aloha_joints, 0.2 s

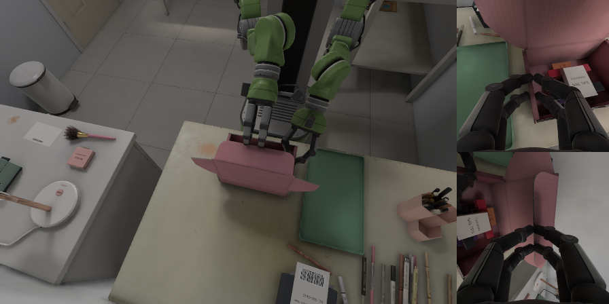R joints -25 13 36 82 10 -93 45, 688 1 203, 82 5 -56, 56 3 83, 0, tips 18 -5 146, 18 8 146, -18 8 147, -18 -5 145. L joints -8 -14 56 73 24 -80 112, 649 113 82, 72 -12 -68, -16 -99 0, 0, tips 18 8 145, 18 -7 144, -18 -12 146, -18 11 146. Torso joints 584. Base. Camera 962 62 691, -41 -21 -89, -31 95 -8
[-0.143, -0.249, 0.984, 1.276, 0.415, -1.403, 1.952, 0.00, 0.018, 0.008, 0.145, 0.018, -0.007, 0.144, -0.018, -0.012, 0.146, -0.018, 0.011, 0.146, -0.436, 0.224, 0.630, 1.434, 0.169, -1.626, 0.781, 0.00, 0.018, -0.005, 0.146, 0.018, 0.008, 0.146, -0.018, 0.008, 0.147, -0.018, -0.005, 0.145, 0.584, 0.000, 0.000, 0.000]

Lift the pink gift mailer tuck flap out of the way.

[-0.144, -0.248, 0.983, 1.275, 0.415, -1.403, 1.951, 0.00, 0.018, 0.006, 0.145, 0.018, -0.006, 0.144, -0.018, -0.005, 0.144, -0.018, 0.004, 0.144, -0.438, 0.189, 0.582, 1.455, 0.086, -1.484, 0.750, 0.00, 0.018, -0.003, 0.145, 0.018, 0.002, 0.145, -0.018, 0.002, 0.145, -0.018, -0.003, 0.145, 0.584, 0.000, 0.000, 0.000]
